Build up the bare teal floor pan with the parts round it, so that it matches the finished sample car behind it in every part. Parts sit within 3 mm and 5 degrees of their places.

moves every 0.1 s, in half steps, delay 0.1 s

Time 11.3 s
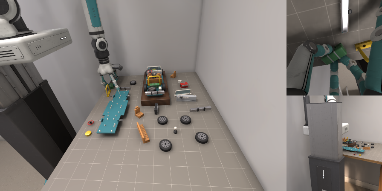C533 R435597436500600500405500468022t500480645i608465634m511515646r489515646l391465633e430433432

R499468496500502498500i499501501
R501450488500512498500i499500501
R503440478500524500500
R504444466500540500500
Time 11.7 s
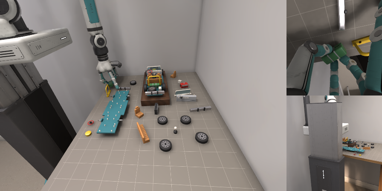C533 R435591436500600500404501471022t500480646i606466635m511515646r489515646l395466636e427427429

R505454460500556500500
R508464459500564500500
R507472461500566500500t500503499l501500501
R505478460500566502500
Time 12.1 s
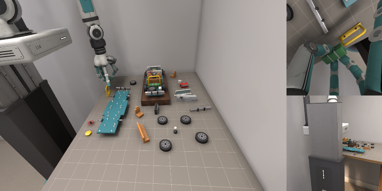C533 R437581428501600500400501509022t500480646i605466636m511515646r489515646l394466635e422418419

R505480462500564502500
R507484463500564500500
R505486462500564500500
R507488463500564500500
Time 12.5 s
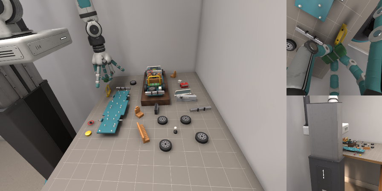C533 R438577420500600500417500556022t500480646i605466636m511515646r489515646l395466636e421414411

R506488465500564500500
R504490464500564500500
R505490462500564500500
R505492462500564500500t500504499m499497499r501497499
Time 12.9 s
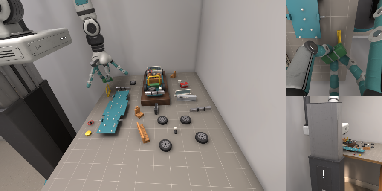C533 R440574412500600501453499588022t500480646i605466636m511515646r489515646l395466636e421412405

R506492465500564500500
R506494465500564500500
R506494465498564500500
R504494464498564500500
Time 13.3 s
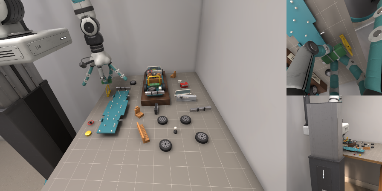C533 R442573405500600501501499600022t500480647i605466636m511515647r489515647l395466636e421411399

R504496464500564500500
R504496464500566500500
R506496465500564500500
R506496465500564500500
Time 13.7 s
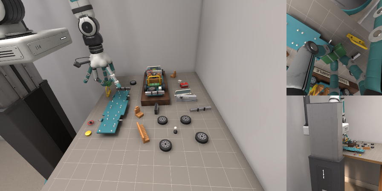C533 R443572397500600500548500588022t500480647i605466636m511515647r489515647l395466636e421410394

R505498462500564500500
R505498462500564500500
R504500464500564500500
R504500464500564500500
